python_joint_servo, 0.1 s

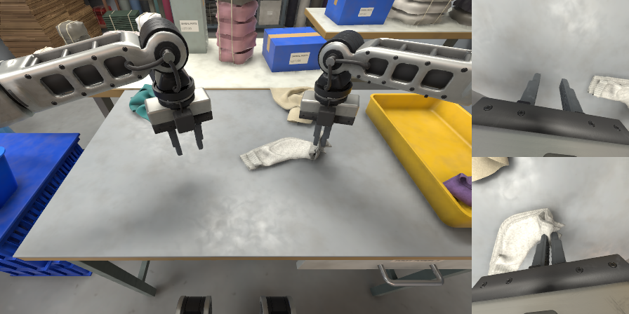R joints 87 38 -93 87 -94 93 -108, 488 -213 800, -5 -12 -99, -39 -91 13, 6. L joints 82 32 -79 101 -96 97 -89, 436 105 833, 0 0 -100, 39 -92 0, 36. Torso joints 287. Base. Head 0 49. Camera 118 0 1157, 66 0 -75, 0 -100 0
right.servo_j([1.527, 0.669, -1.616, 1.519, -1.639, 1.621, -1.886])
right.gripper.move(0.006)
left.servo_j([1.427, 0.557, -1.386, 1.761, -1.667, 1.697, -1.557])
left.gripper.move(0.036)
torso.move(0.287)
base.move(0.000, 0.000, 0.000)
head.move(0.000, 0.850)

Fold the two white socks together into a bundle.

right.servo_j([1.528, 0.642, -1.623, 1.495, -1.641, 1.634, -1.892])
right.gripper.move(0.007)
left.servo_j([1.426, 0.558, -1.386, 1.760, -1.667, 1.696, -1.559])
head.move(-0.001, 0.853)
